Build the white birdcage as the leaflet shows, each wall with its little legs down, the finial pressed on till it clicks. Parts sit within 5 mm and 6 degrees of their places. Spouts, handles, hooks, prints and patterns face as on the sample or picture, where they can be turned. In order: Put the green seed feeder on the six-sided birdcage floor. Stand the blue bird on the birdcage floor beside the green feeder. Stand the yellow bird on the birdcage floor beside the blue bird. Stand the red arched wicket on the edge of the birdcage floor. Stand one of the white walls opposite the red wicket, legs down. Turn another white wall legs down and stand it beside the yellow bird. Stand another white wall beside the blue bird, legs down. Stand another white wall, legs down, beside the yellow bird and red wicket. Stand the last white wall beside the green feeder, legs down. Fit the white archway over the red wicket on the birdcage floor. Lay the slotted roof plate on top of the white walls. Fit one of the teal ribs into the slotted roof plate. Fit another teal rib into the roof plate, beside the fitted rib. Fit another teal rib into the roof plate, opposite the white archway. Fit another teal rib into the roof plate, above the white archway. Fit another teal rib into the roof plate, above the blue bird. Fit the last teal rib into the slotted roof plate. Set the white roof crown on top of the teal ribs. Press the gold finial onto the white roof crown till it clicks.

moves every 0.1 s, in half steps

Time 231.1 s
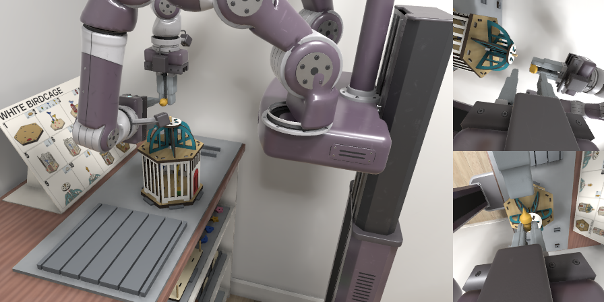C528 R468584473500600500404500527012e518480488 L461581457527518595505402517039e467506403

hold
L502498501
hold
L504496505500498500500
R502498501 L510494512500496500500
L514490521501492502500
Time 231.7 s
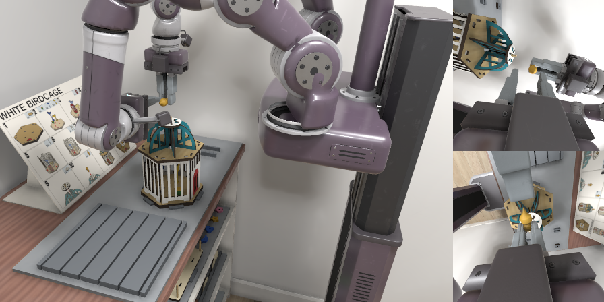C528 R468584473500600500404500527012e518480488 L462581458526518595505402517039e468505404

L517488533499490502500
L519492538499492502500
L515498537
L510504535
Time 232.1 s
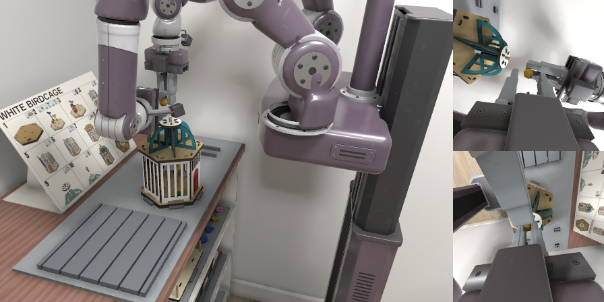C528 R468584474500600500404500527012e518480488 L465580465520519596505402518039e469503409

L507504527
L505502517
hold
hold
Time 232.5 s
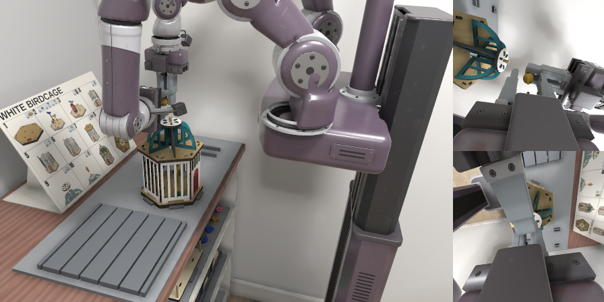C528 R468584474500600500404500527012e518480488 L466580469520518596505402518039e469503412

L503498503500500500461
L504500505
hold
L503500503
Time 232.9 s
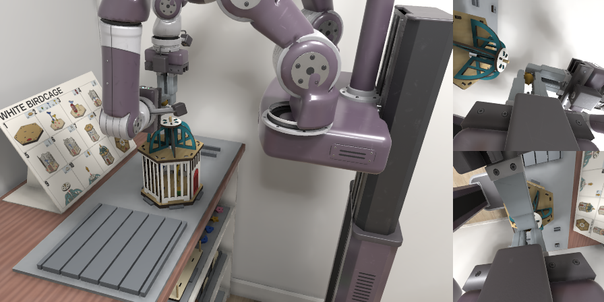C528 R468584474500600501404500527013e518480488 L466580469521518596505402517018e469504412

hold
hold
R501496498498500501510
R501496498498500501507
hold
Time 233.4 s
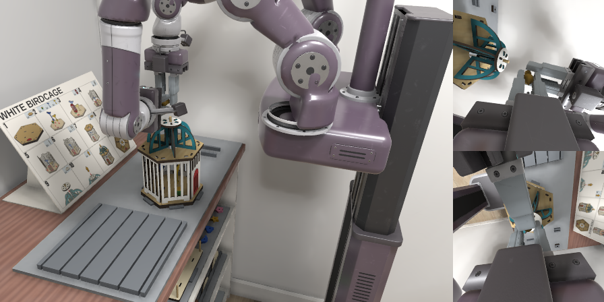C528 R468584474500600500404500527021e518480488 L466580469521518596505402517018e469504412

hold
hold
hold
R502486499 L501496489
R502474501500502500500 L497494476498498501500
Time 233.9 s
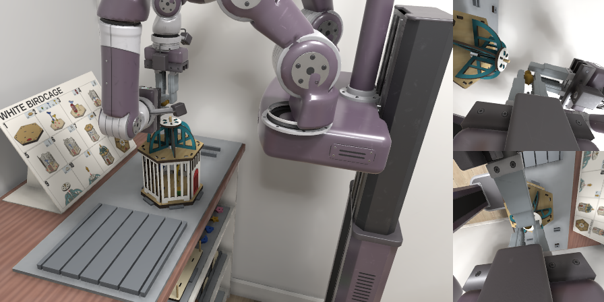C528 R468582474500600500404500527020e519479488 L465580467520518596505402518018e469503412

R506462513500508500500 L491492461497498503500
R512456528500516500500 L489492451494496508500
R520472557500530500500 L487496460486490516500
R527494584500542500500 L485502477477486523500
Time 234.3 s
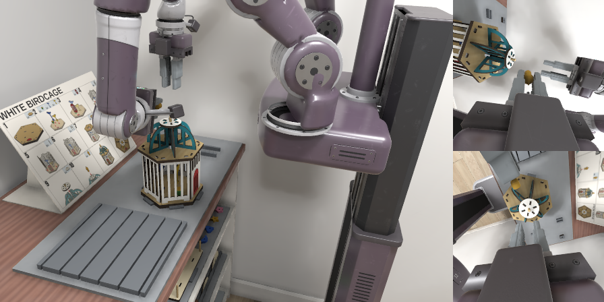C528 R471575482499600500410500543020e524475492 L462579458512527595512404526018e472499405

R529504598500550500500 L485506490474484526500
R530506602502552499500 L485506492474484526500
R532506601501552498500 L485506490473484524500
R530506600502554499500 L484508488472484525500
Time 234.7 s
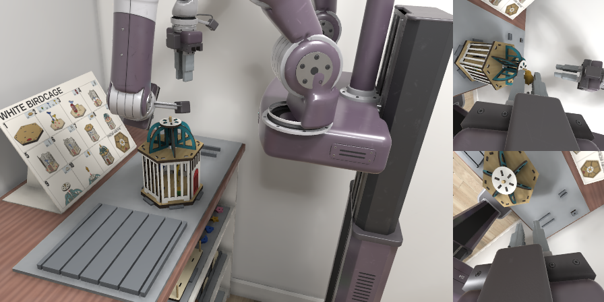C528 R477577504500600499433500575020e528473501 L458581456494546588525415546018e479490405

R530506600502554499500 L484506488472486525500
R532506599502552499500 L486504487472486525500
R529506590502546499500 L486506487472486525500
R525504574502538499500 L486506485469488523500
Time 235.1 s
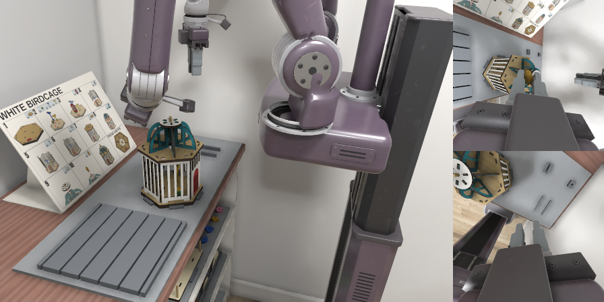C528 R483578524500600499465501594020e530472509 L455583453475561575534433566018e487482409

R516502551502528499500 L486504485469488521500
R511502532502518499500 L485504483469488521500
R506500515 L485504483469490521500
R503500503 L485502483466490520500
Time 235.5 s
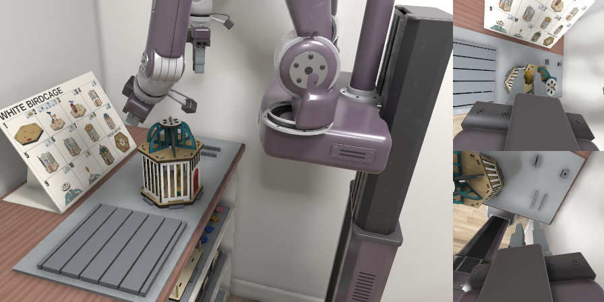C528 R484578530500600500476500597020e531472512 L451584450459572556537457582018e495478414

L485502483466488518500
L487502483466488518500
L488502480464490514500
L490502480463492510500
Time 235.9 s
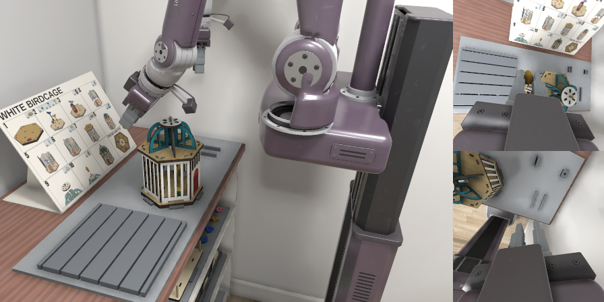C528 R484579530500600500475500597020e531473512 L447585446446578532533484593018e504477419

L499504482468494496500
L510504485474494482500
Re500502500 L515504487480496472500e493486510
L518506489485500467500
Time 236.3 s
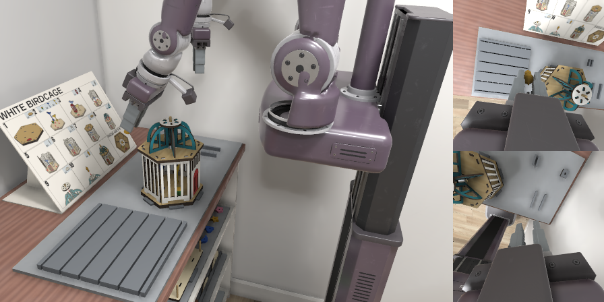C528 R484579530500600500475500597020e531473512 L450586443458590516529497596018e507475421

L520506488486500464500
L521506486487498466500
L521504486488498466500
L522502490488500466500
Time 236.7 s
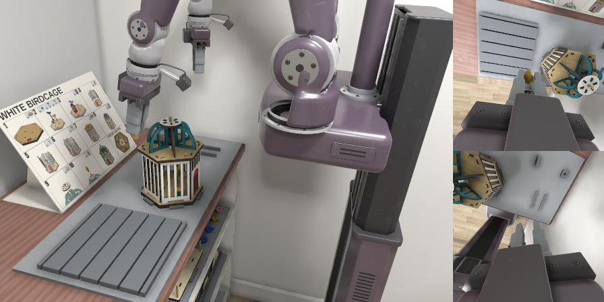C528 R484579530500600500475500597020e531473512 L454588440483598507528498596018e502475423

L524500504488504470500
L525496524489510474500
L528490555493520483500
L530486579498530492500
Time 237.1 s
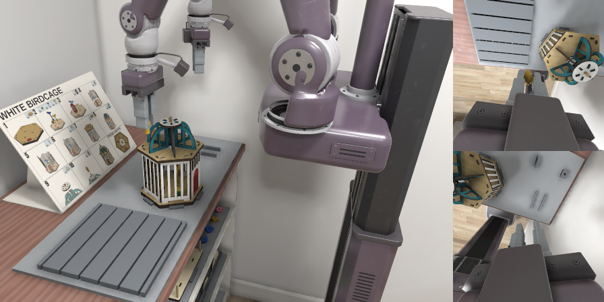C528 R484579530500600500475500597020e531473512 L459587449500600500539500592018e499476428

L532482593499536498500
L532480599502536499500
L530480600502536499500
L529484596502536499500
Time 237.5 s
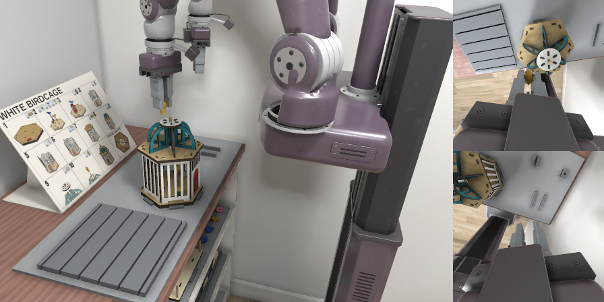C528 R484579530500600500475500597020e531473512 L465583470500600499562501578018e503477438

L523500575504530499500
L516516551504520501500
L509524525502510501500
L504522505
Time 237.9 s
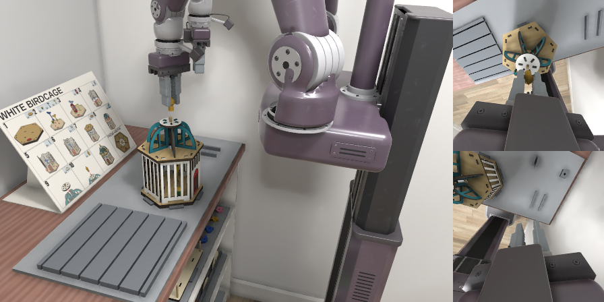C528 R484579530500600500475500597020e531473512 L468586480500600499572500569018e503480445

L501512498
L501504498
hold
hold
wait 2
